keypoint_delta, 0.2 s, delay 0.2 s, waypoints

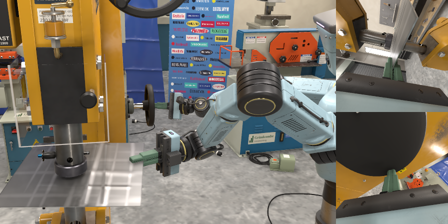R -53 535 1510, -97 6 24, 5 -91 42, 0. L -78 453 848, -87 0 -50, 0 100 0, 1. Camera 1647, 1 35 94, 100 -1 0

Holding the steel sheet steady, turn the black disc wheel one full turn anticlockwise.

R492439492499494502500494502 L498501498497498503497507503
